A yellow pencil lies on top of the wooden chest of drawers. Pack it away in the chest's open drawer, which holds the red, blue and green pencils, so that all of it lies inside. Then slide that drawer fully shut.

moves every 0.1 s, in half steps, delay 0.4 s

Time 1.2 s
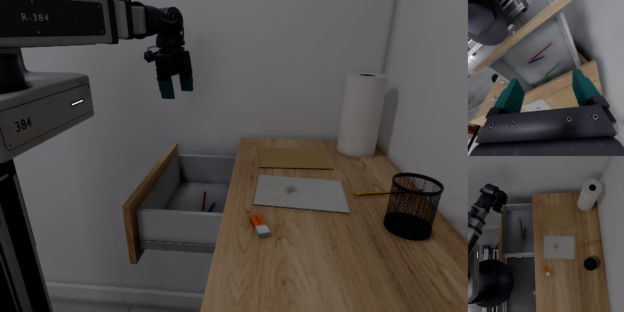C522 R462541481510599504548492588084e442492460

R617494441517558490495
R615492441519556489500
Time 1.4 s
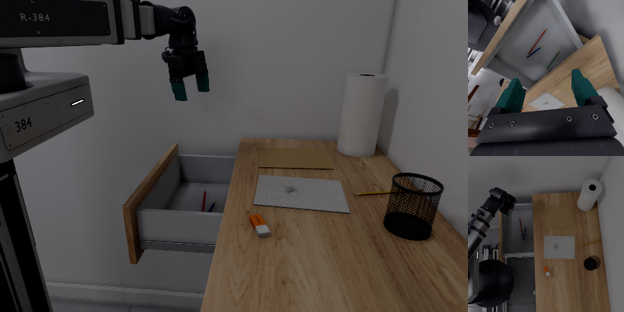C522 R473540475515599506564486576081e449492454

R613492442521556489497
R613490442521556489500
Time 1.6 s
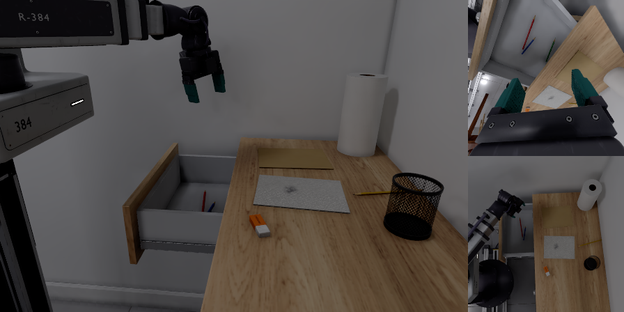C522 R484540470519598508576480562081e456492449

R613490442521554491497
R613490442523554491500
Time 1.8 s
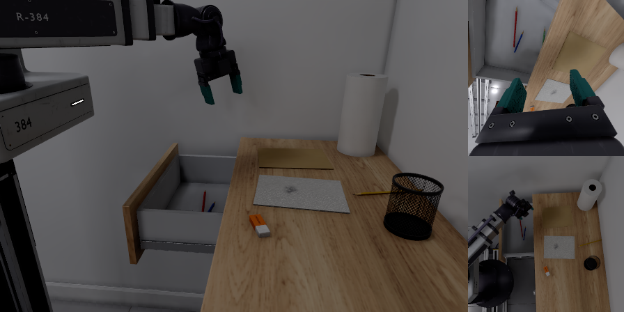C522 R496539464524597509586475544076e463492444

R615490441525554492497
R615488441527554492500
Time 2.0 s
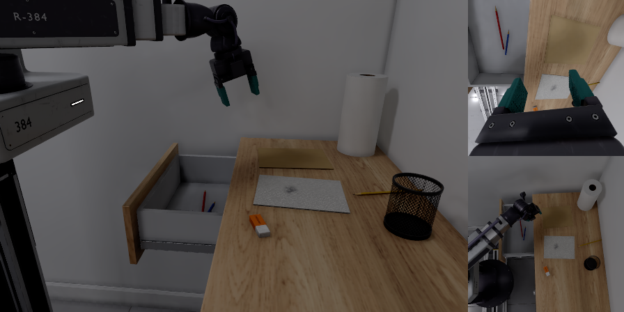C522 R507539458529595511592469525073e471492439

R615488441527552492497
R613486442529552492500
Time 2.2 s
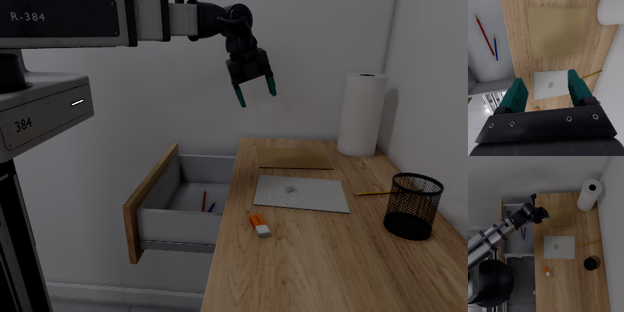C522 R518538452534593513594466505070e478492435

R613486442531550494500
R613486442532550496500
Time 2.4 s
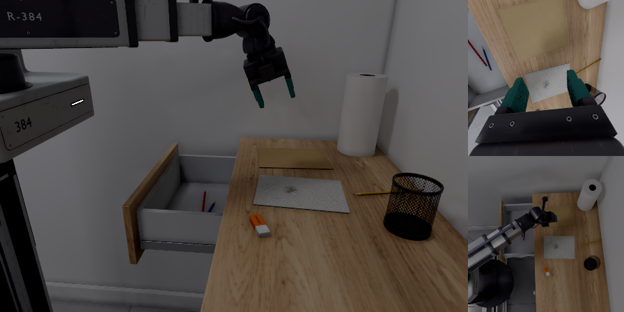C522 R529537447538591514592464485067e486492430

R615486441534550495495
R615484443534550495500
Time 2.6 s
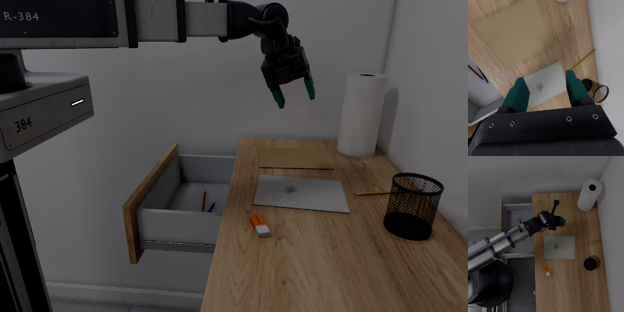C522 R540536441542589516587465465064e494492425

R613484442536550495497
R611484442536546495500
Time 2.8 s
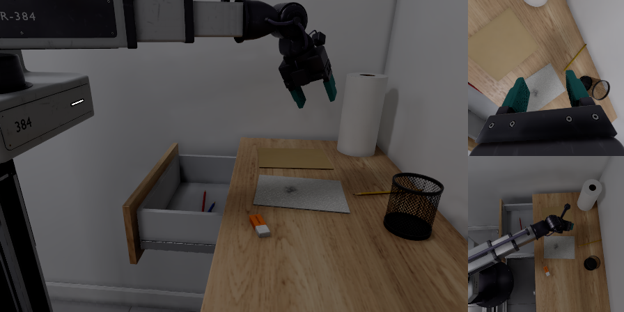C522 R551535435547587518579468448064e502492420

R611484444536544497500
R594486452532538498500
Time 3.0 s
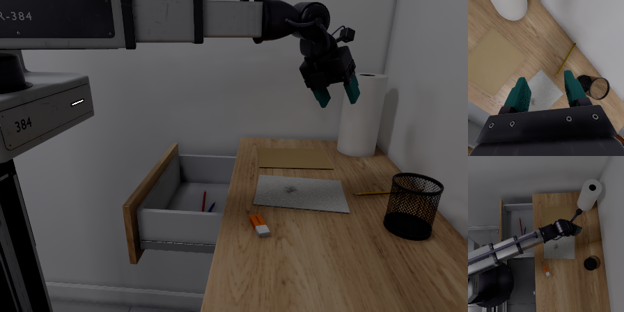C522 R562533429551584519568474432059e511492415

R568488466524528497500
R538492481514516498500
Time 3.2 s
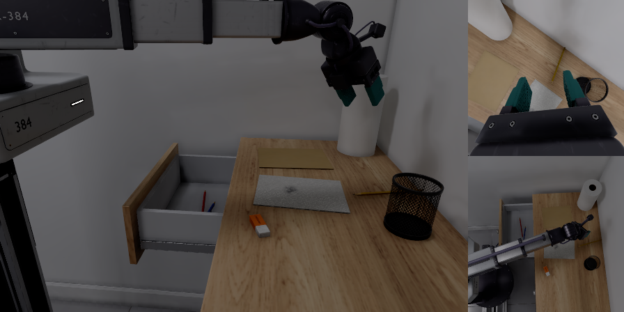C522 R573532424555581520555483419056e520492410

hold
hold
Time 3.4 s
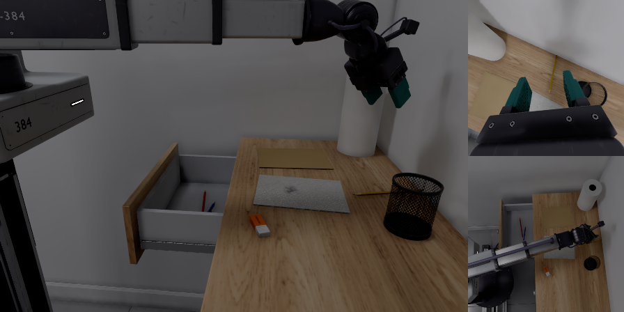C522 R584530418559578522543493410056e529492405

hold
R502500500
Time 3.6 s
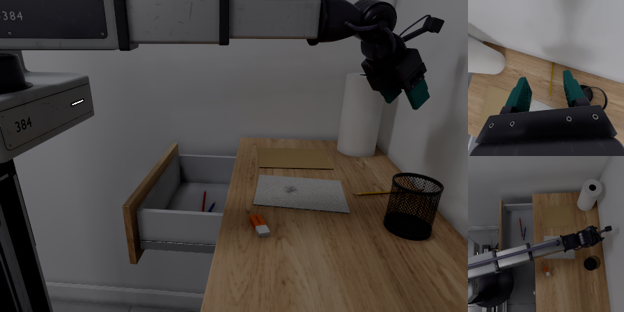C522 R590529415561576522535499406056e535492401

R502506500e500506500
R500518500e500518500
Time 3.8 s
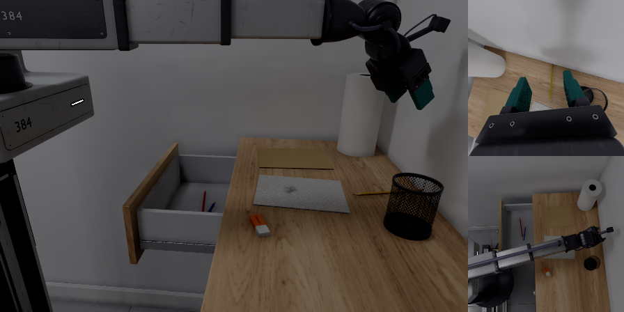C522 R591529415561576522534500406056e536492401

R500530500e498530500
R500542500e500540500
R500552500e502546502
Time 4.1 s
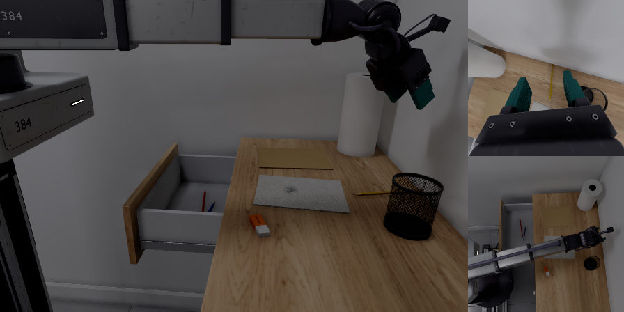C522 R591529415561576522534500406056e536492401

R500562500e504550501
R500560500e504548501
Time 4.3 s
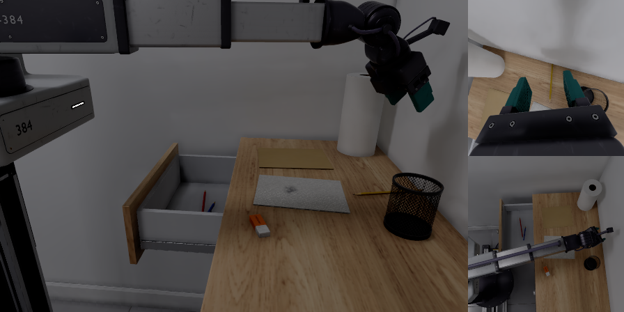C522 R591531415561576522534500406056e536494401

R500560500e504548501
R500558500e500548502
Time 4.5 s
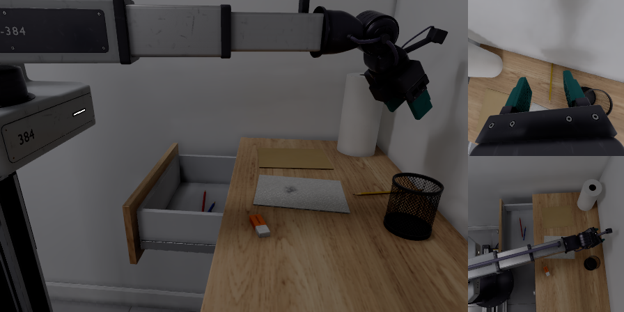C522 R591536415561576522534500406056e536497401

R500556500e500548500
R500558500e500548500
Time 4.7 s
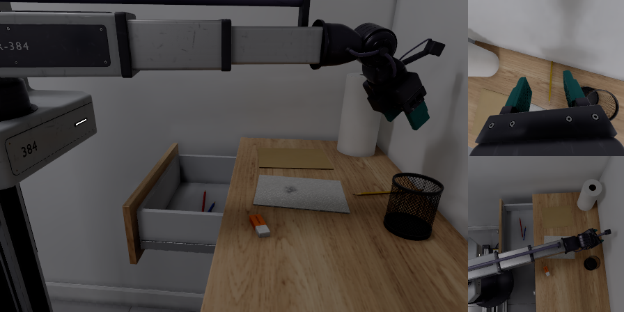C522 R591541415560577522534500406056e536503401

R500558500e500548500
R500556500e500548500
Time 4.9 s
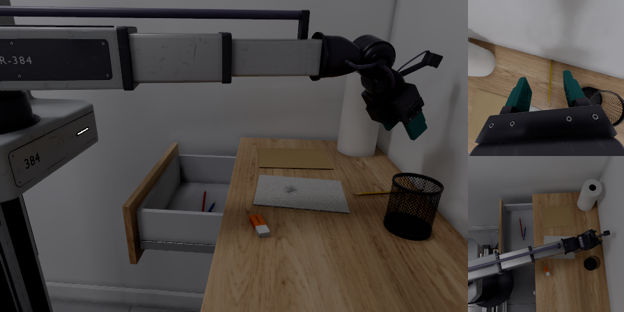C522 R591546415560577522534500406056e537507401

R500558500e500548500
R500558500e500548500
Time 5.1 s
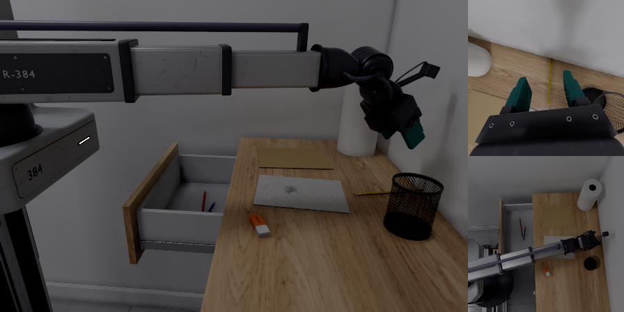C522 R591551415560577522534500406056e537513401

R500556500e500548500
R500556500e500548500
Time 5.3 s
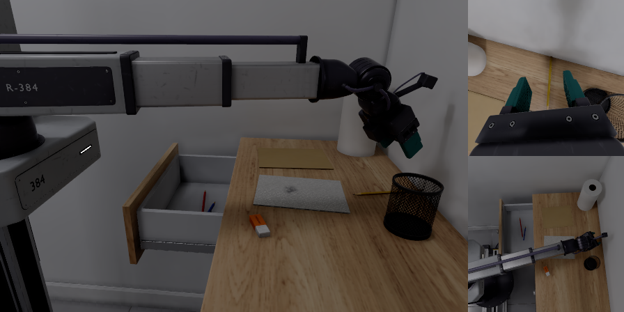C522 R591556415560577522534500406056e537518401

R500556500e500548500
R500554500e500548500
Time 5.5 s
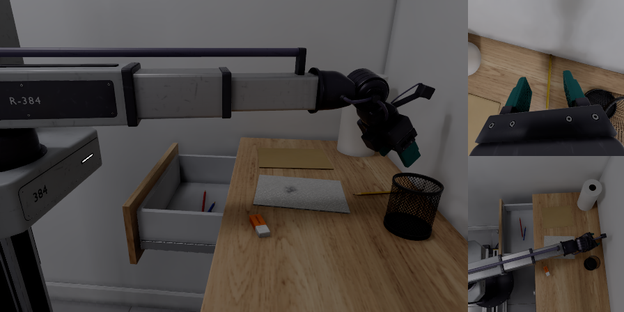C522 R591561415560577522534500406056e537523401

R500548500e496548499
R500538500e494542499
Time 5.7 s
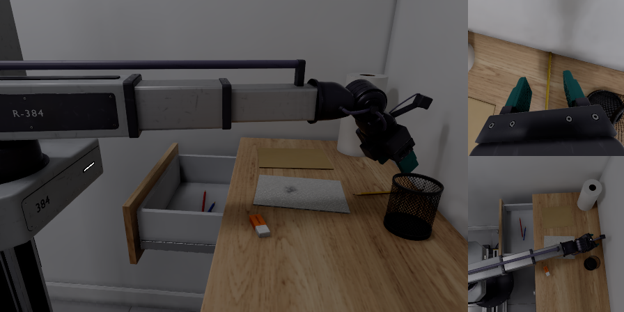C522 R591566415560577522534500406056e537528401

R500524500e496526499
R500508500
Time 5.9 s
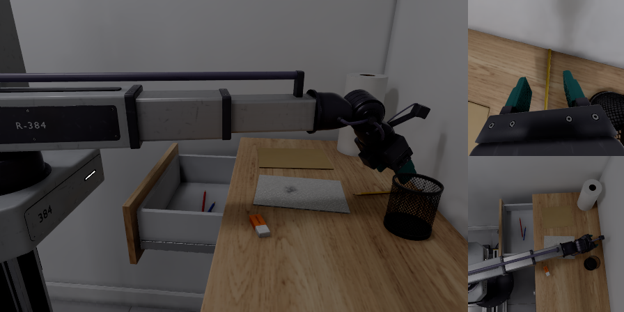C522 R591571415560577522534500406056e537533401

hold
hold
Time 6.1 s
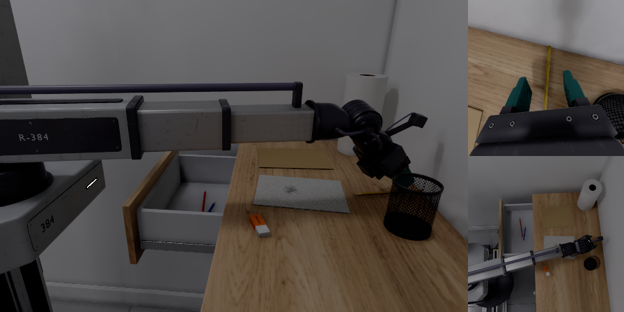C522 R591576415561576522534500406056e536538401

R499504506499502504477
R499510510497502508500
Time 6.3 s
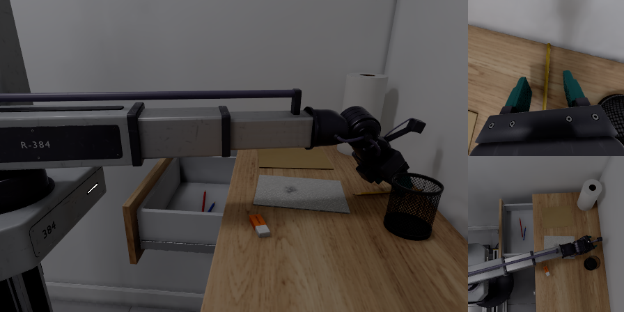C522 R591578415561576522534500406056e536541401

R499514508496500513500
R498516502494500515500
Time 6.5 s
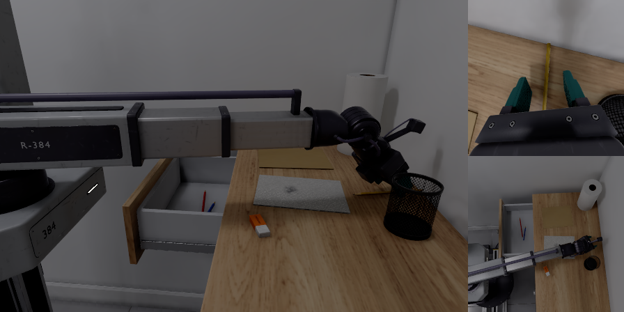C522 R591578415561576522534500406056e536541401

R498514500496500513500
R498508500497500508500
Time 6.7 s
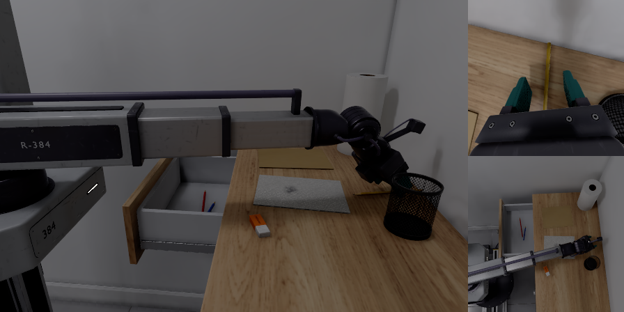C522 R591578415560577522533500406056e536541401

R498504500
R500502500498500502500
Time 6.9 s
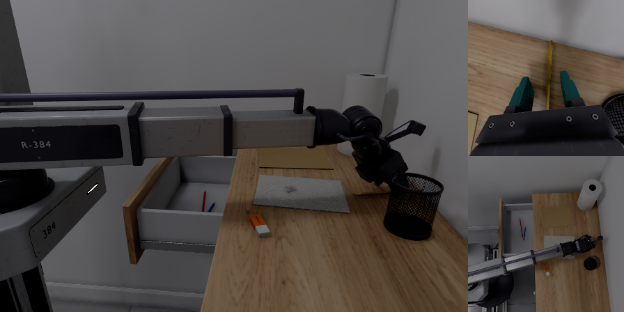C522 R591580416557580520533500406043e538541402

hold
R500500500500500500467
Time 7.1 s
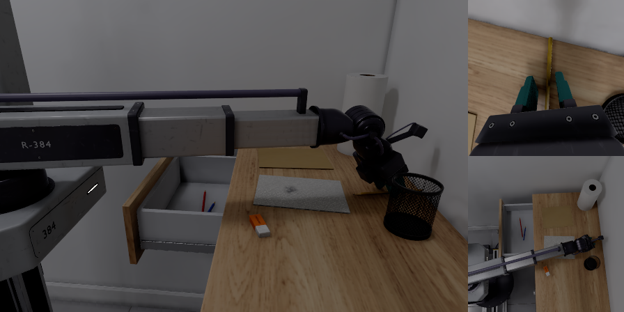C522 R591581416554582519533500406033e539541403

hold
hold
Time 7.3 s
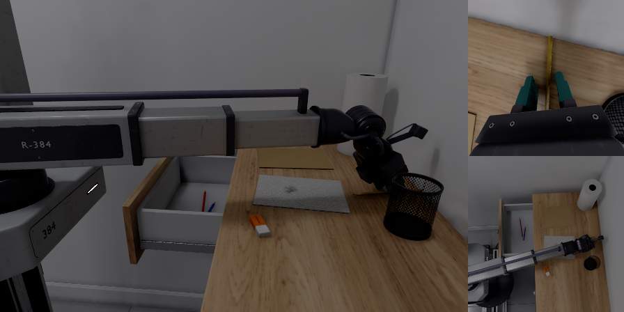C522 R590581416553583519533500406033e540541403

hold
hold
hold
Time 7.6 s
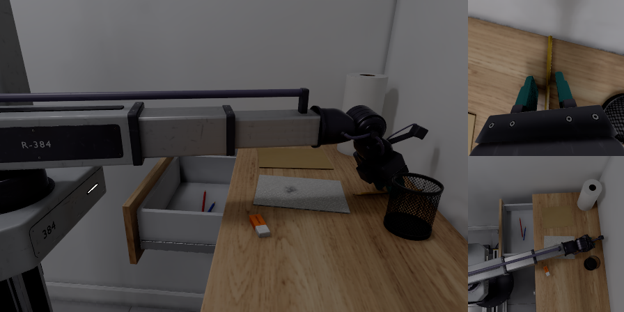C522 R590581416553583519533500406033e540541403

hold
hold
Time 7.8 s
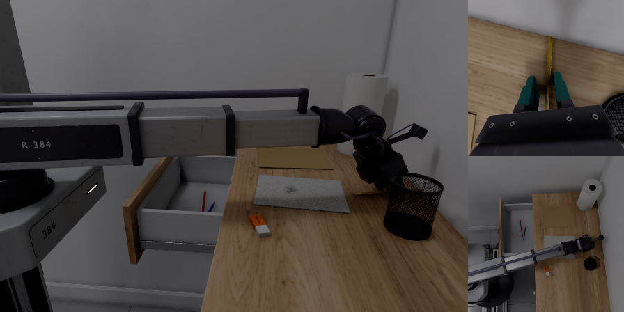C522 R590581416553583519533500406024e540541403

hold
hold
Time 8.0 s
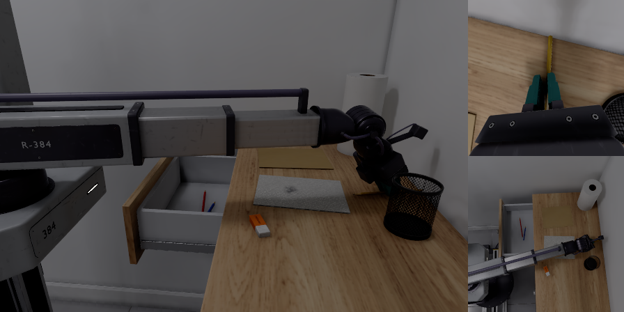C522 R590581416553583519533500406008e540541403

R500496500
R500482500e502482502
R500464500e500466500
R500452500e500454500
R500454500e502454502
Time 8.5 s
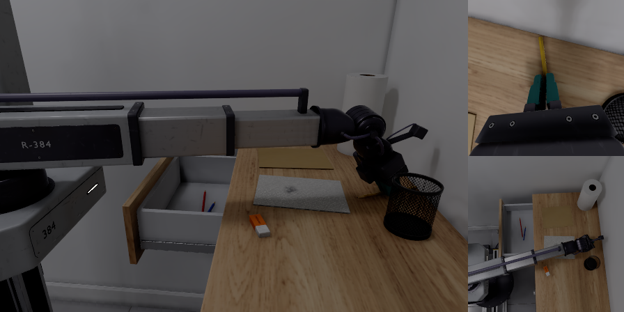C522 R590581416553583519533500406007e540541403

R500466500e502466502
hold
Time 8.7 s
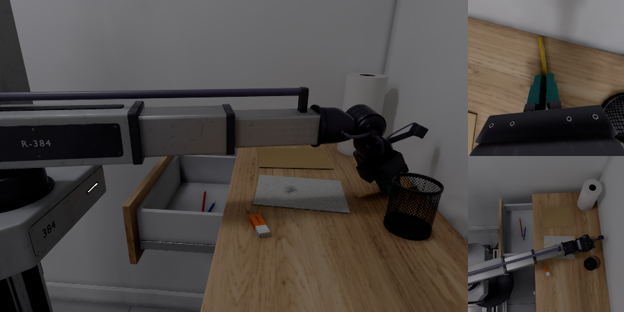C522 R590580416553583519533500406007e540540403

hold
hold
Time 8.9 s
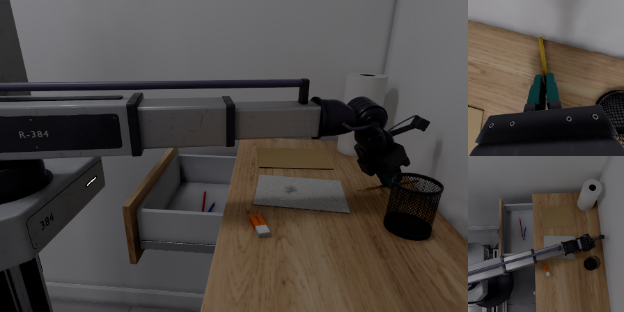C522 R590575416553583519533500406007e540535403

B500499501
B500494507
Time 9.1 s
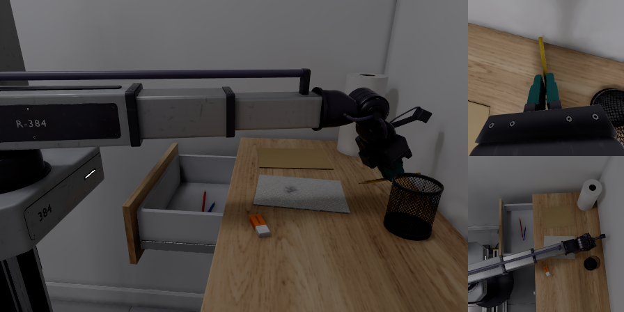C522 R590572416553583519533500406007e540531403

B500485516
B499475527
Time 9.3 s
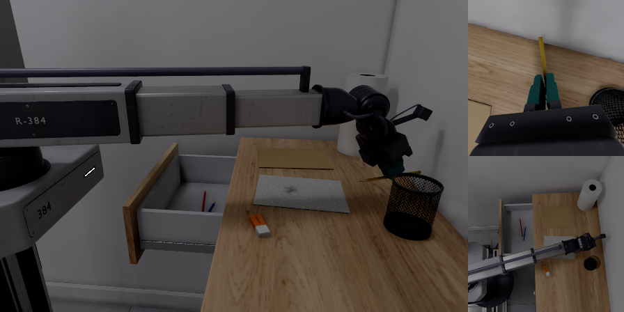C522 R590571416553583519533500406007e540531403

B498465537
B498457546
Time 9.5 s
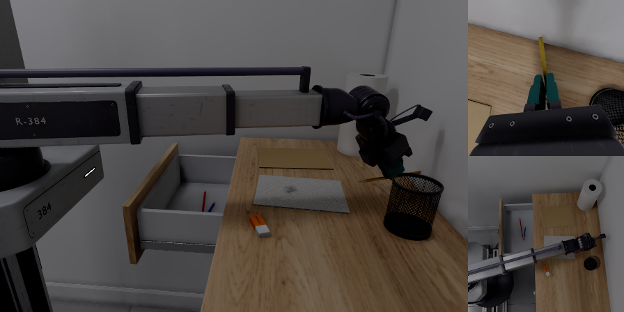C522 R590571416553583519533500406007e540531403

B496449554
B493443560
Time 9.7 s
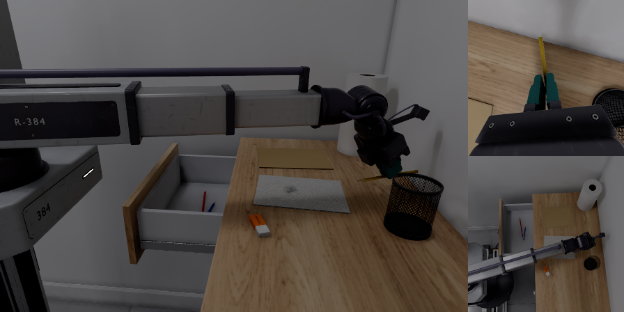C522 R589571418552583520535500406007e539531404

B489438565
B486436569
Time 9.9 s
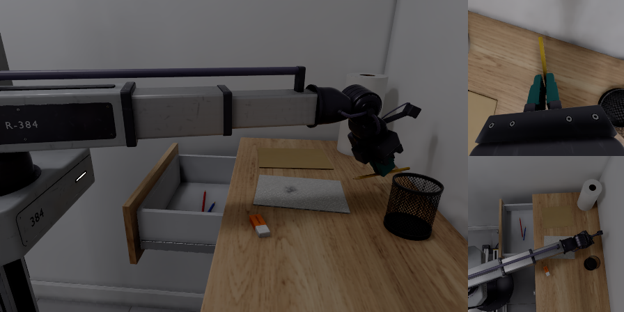C522 R586571422551583522540500408007e537531405

B483435570
B478435571
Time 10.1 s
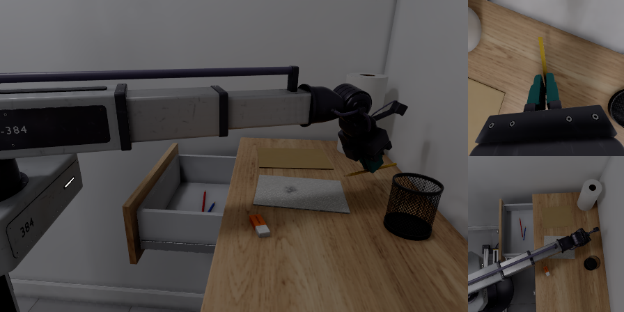C522 R581572427549583526547500412007e533531407

B475439569
B474443566
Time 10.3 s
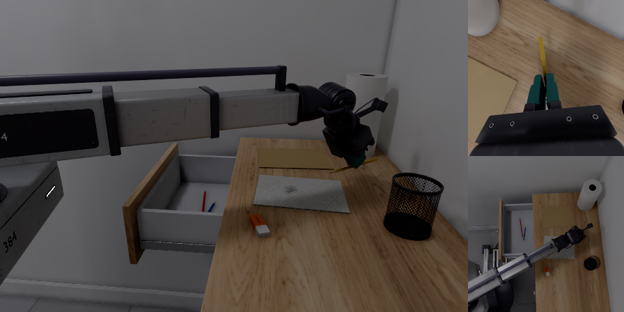C522 R573571433546583531556500417007e527531408

B473447562
B474454555
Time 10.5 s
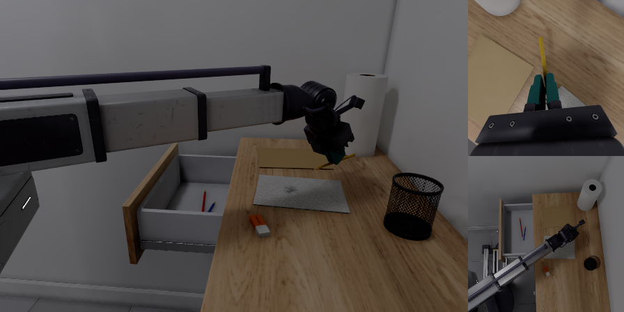C522 R562572439543583536564500423007e519531409

B476463547
B479471540
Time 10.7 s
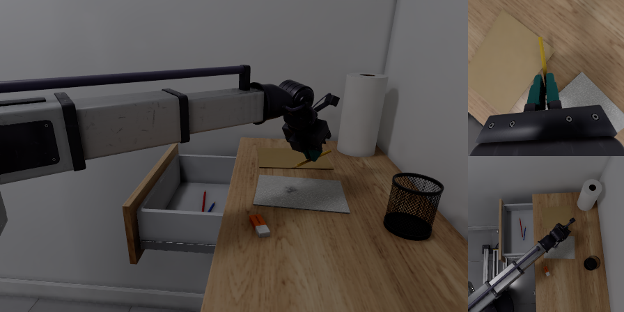C522 R548571443539583540572500431007e508531409

B483478530
B488485520
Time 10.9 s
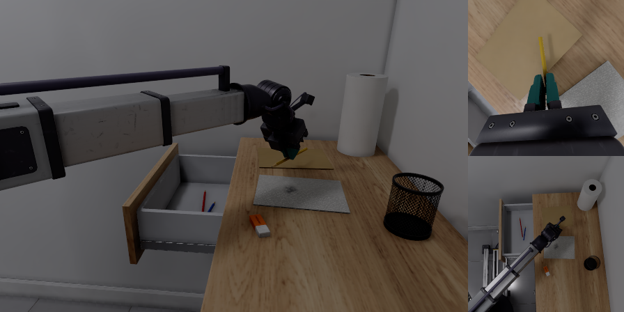C522 R534571446535583544578500438007e498531409

B494493510
hold
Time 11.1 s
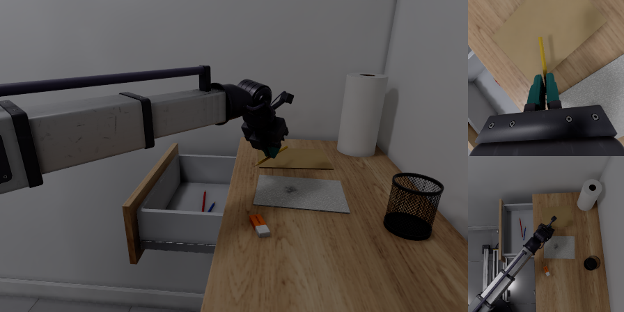C522 R523571447531583546583500444007e489531407

hold
hold
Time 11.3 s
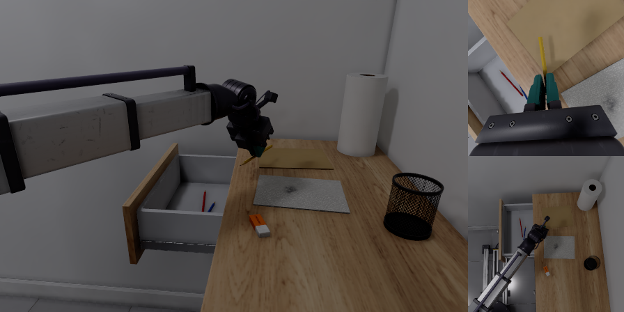C522 R515571448529583548585500448007e483531407

hold
hold
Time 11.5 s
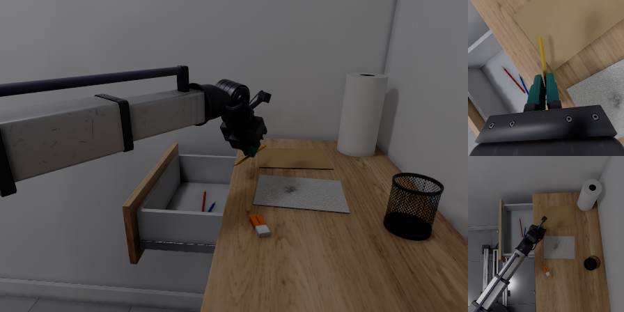C522 R511571448528583548586500450007e481531406

hold
R480500503500490500500
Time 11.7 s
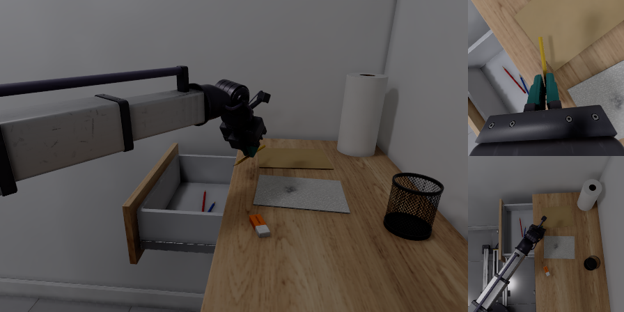C522 R512571449528583548586500450007e481531406

R456500506500478500500
R425500511500462500500
